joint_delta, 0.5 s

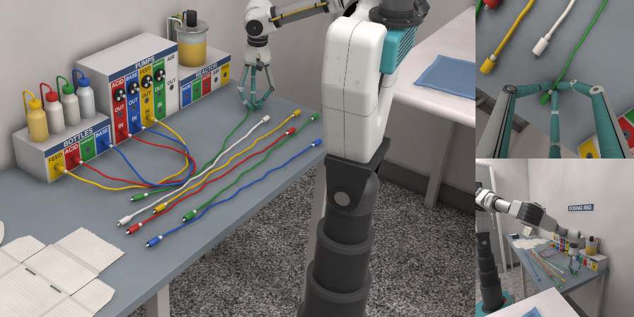R joints 51 73 -76 90 78 -67 17, 480 -553 792, 0 0 -100, 100 4 0, 10, tips 0 -11 200, 10 6 200, -9 6 200. Torso joints 429. Base. Camera -275 1092 1795, 37 -75 -55, -89 -46 3

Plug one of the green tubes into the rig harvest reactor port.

R513518512526508473504490t500508499i492496498m505496498
